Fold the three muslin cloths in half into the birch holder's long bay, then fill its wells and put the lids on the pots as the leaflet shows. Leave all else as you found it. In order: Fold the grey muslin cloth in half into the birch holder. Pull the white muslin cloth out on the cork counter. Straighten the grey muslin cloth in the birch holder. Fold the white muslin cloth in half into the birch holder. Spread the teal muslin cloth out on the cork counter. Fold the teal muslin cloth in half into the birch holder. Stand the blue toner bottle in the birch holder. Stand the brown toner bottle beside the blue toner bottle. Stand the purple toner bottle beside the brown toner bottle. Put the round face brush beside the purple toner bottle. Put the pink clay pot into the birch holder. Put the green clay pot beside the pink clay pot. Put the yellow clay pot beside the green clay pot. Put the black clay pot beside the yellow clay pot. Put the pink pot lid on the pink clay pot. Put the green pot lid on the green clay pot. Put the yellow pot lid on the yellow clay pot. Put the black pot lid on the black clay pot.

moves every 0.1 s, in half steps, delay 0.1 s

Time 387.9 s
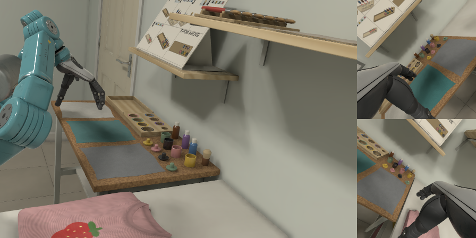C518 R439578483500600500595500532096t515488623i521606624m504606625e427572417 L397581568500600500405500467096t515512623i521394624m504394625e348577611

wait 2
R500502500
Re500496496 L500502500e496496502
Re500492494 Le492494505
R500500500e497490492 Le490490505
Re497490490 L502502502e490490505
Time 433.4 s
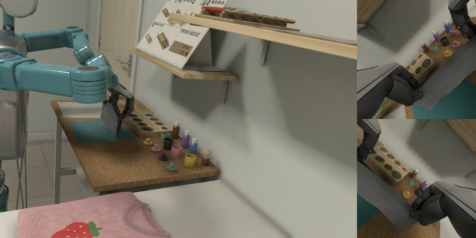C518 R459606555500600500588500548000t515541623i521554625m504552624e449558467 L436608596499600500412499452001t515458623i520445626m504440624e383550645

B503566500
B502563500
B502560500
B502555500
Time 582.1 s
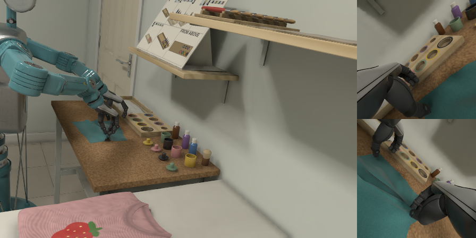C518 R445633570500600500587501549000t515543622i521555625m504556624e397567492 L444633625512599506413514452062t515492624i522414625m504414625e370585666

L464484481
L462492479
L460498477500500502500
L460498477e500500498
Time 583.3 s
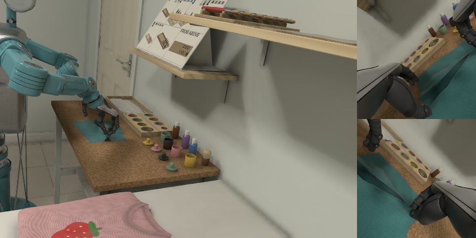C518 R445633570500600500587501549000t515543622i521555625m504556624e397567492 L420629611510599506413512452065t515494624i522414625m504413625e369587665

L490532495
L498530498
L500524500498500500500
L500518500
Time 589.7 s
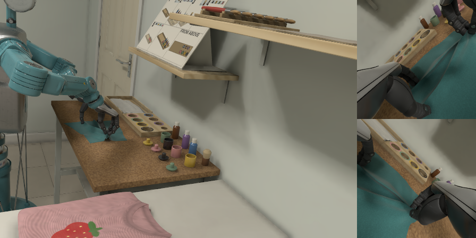C518 R445633570500600500587501549000t515543622i521555625m504556624e397567492 L418638609502600501413502452060t515491624i521416625m504415625e367594664

L500508502t501500500
hold
hold
L500506500t501499500
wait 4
L500502500
hold
L500500500
L500496500t502498501
L500496500
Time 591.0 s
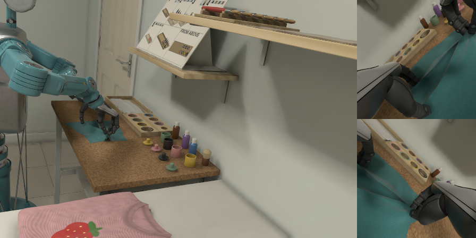C518 R445633570500600500587501549000t515543622i521555625m504556624e397567492 L418638609502600501412502452060t515491624i521416625m504415625e367594664

L500496500t500499500
Lt499501500
L500498500
hold
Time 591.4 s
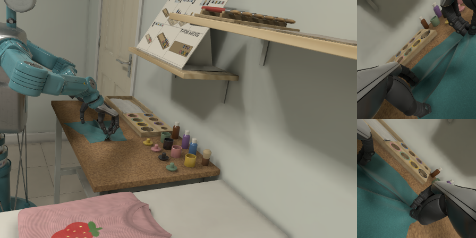C518 R445633570500600500587501549000t515543622i521555625m504556624e397567492 L418638609502600501413503452060t516490625i521416625m504415625e367594664

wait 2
L502500502t500496499i500506500m500506500
L504500502t500490499m500510500
L506498504500500502500t500491500m500505500
L506496504t500496500i500505500m500505500
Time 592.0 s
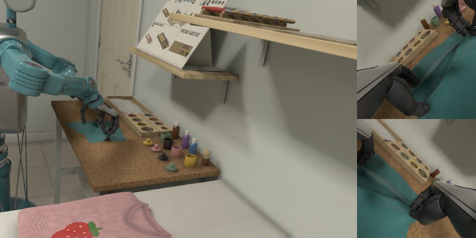C518 R445633570500600500587501549000t515543622i521555625m504556624e397567492 L419637609502600502413502452046t516483624i521421625m504423625e367593664

L508496503498500502500t500501500i500501500m500501500
L508498505t500496499i500504500m500503499
L506498506t500499500i500502500m500501500
Lt500497500m500502500
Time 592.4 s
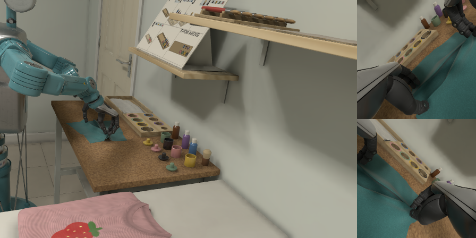C518 R445633570500600500587501549000t515543622i521555625m504556624e397567492 L421637610501600501413501452042t516481624i521425625m504425625e367593664

L502500500t500492499i500505499m500504499
Lt500498500i500501500m500501500
Lt499502500i500499500m500499500
Li500497501
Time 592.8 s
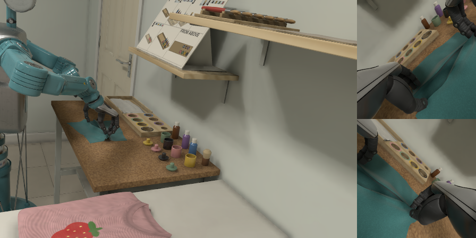C518 R445633570500600500587501549000t515543622i521555625m504556624e397567492 L421637610501600501413501452036t515478624i521427625m504427625e367593664

hold
hold
L500502500
hold
L500504500
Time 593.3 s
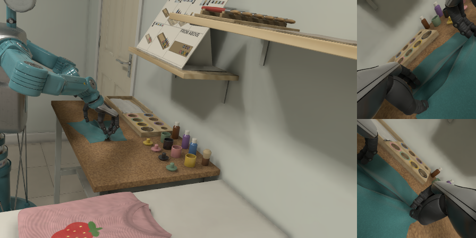C518 R445633570500600500587501549000t515543622i521555625m504556624e397567492 L421637610501600501412501452041t515481624i521425626m504426625e367593664

L500506500
L500506500
L500504502
hold
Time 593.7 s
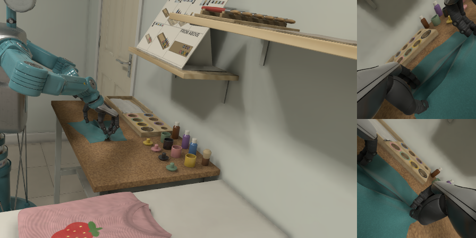C518 R445633570500600500587501549000t515543622i521555625m504556624e397567492 L421638610501600501412501452041t515481624i521425626m504426625e367593664

hold
hold
L500502498
L500504500
L500506500
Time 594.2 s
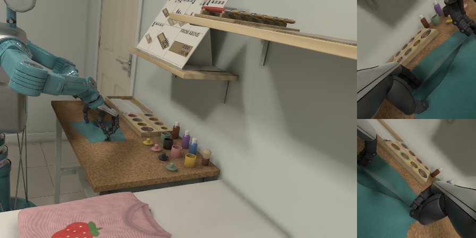C518 R445633570500600500587501549000t515543622i521555625m504556624e397567492 L421638610501600501412501452041t515481624i521425626m504426625e367594664

L500508500
L500510500
Lt501500501
L500508500
hold
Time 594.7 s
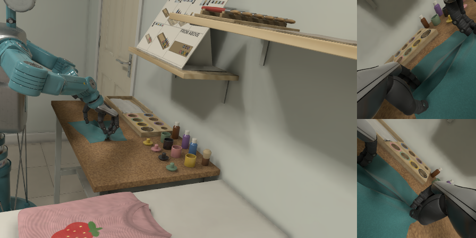C518 R445633570500600500587501549000t515543622i521555625m504556624e397567492 L421638610501600501412501452041t514481624i521425625m504426625e367594664

L500506500
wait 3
L500500500500500500500t502501500i500501499
hold
L500494500
L498488500t499500500i500499501
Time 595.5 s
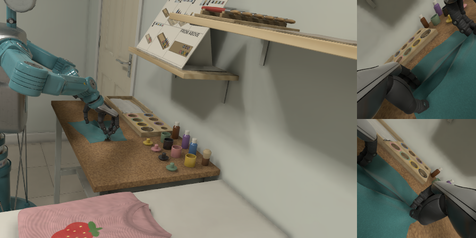C518 R445633570500600500587501549000t515543622i521555625m504556624e397567492 L421638610500600500412500452040t516481625i521426625m504426625e367594664

L500484500
L500484500
L500488500
L500492500e506484504
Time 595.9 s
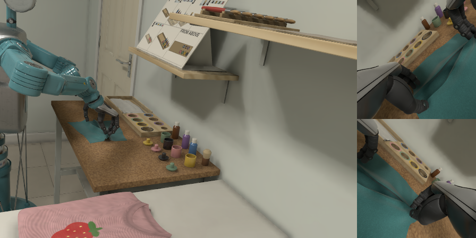C518 R445633570500600500587501549000t515543622i521555625m504556624e397567492 L421635610501600500412501452041t515481625i521425626m504426625e367592664

L500496500
hold
L500500500
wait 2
Lt500505500i500495500m500495501
Lt500511500i500490500m500489501
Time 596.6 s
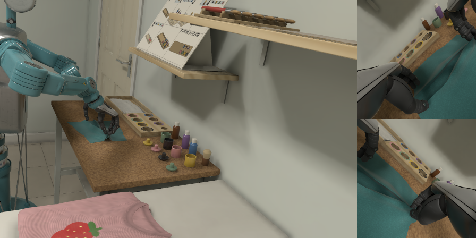C518 R445633570500600500587501549000t515543622i521555625m504556624e397567492 L421634610501600500412501452041t515481625i521425626m504426625e368591665

Lt500516500i500485500m500484500
Lt500518500i500483500m500483500
Lt500516500i500484500m500484500
Li500490499
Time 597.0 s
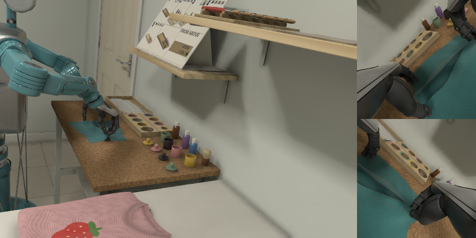C518 R445633570500600500587501549000t515543622i521555625m504556624e397567492 L421634610501600500412501452072t515496625i521410626m504410626e368591665

Lm500495499
hold
hold
L498500500
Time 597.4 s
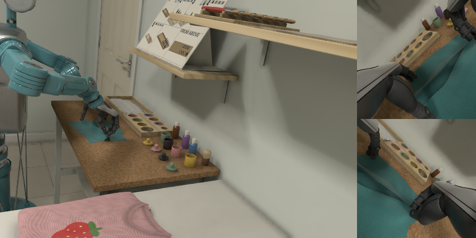C518 R445633570500600500587501549000t515543622i521555625m504556624e397567492 L421634610501600500412501452092t515507625i521400625m504400625e368591665

hold
L498502500
L498502500
L498502500502500498500
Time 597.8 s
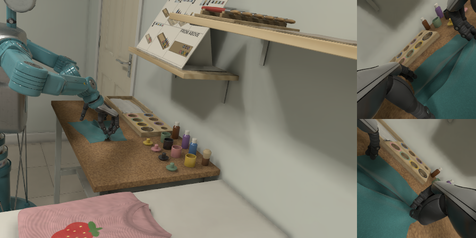C518 R445633570500600500587501549000t515543622i521555625m504556624e397567492 L420635610501600500412501452092t515507625i521400625m504400625e368591665

L498500500
L496500498
hold
hold
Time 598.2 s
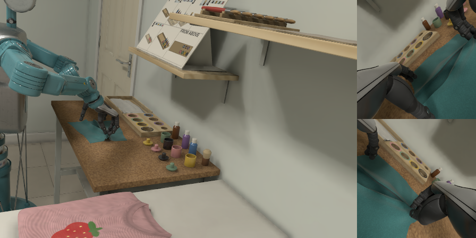C518 R445633570500600500587501549000t515543622i521555625m504556624e397567492 L420635610502600501413502452092t515507625i521400625m504400625e368591665

L498502500
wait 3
L500500498
hold
L498500500
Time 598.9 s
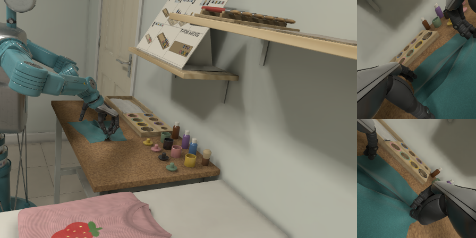C518 R445633570500600500587501549000t515543622i521555625m504556624e397567492 L420635610502600501413502452092t515507625i521400625m504400625e368591665

hold
hold
L500502500
L502506500
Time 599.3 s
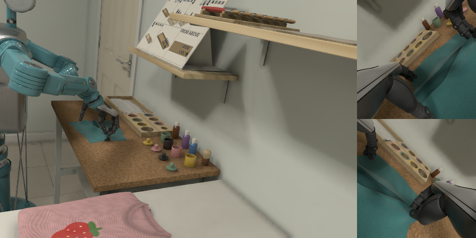C518 R445633570500600500587501549000t515543622i521555625m504556624e397567492 L419635610502600501412502452092t515507625i521400625m504400625e368591665

L502510500500500498500
L500512498
L498510500
L500508500
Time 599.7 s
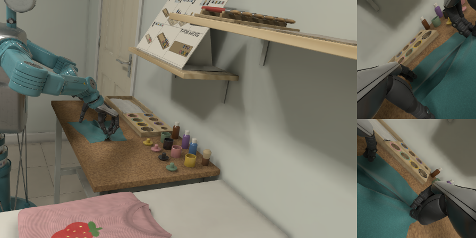C518 R445633570500600500587501549000t515543622i521555625m504556624e397567492 L419637610502600501412503452092t515507625i521400625m504400625e367592665

hold
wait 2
L500502500
L500504500
L500506500
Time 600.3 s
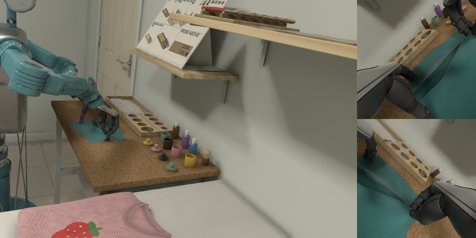C518 R445633570500600500587501549000t515543622i521555625m504556624e397567492 L420638610502600501412503452092t515507625i521400625m504400625e367593665

L500508500
L500508500
L500510500
hold
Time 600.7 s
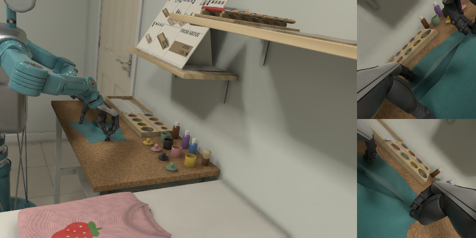C518 R445633570500600500587501549000t515543622i521555625m504556624e397567492 L420639610502600501412502452092t514507625i521400625m504400625e367593665

L498508500
L498506500t501499499
Lt502499499
hold
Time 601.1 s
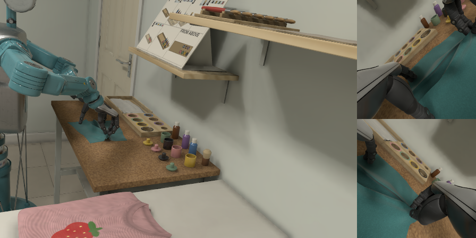C518 R445633570500600500587501549000t515543622i521555625m504556624e397567492 L420639610502600500412502452092t514507624i521400625m504399625e367593665

Lm500501501
L500506500t502498501
hold
Lm500502501
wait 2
Lt501491501i500507500m500506500
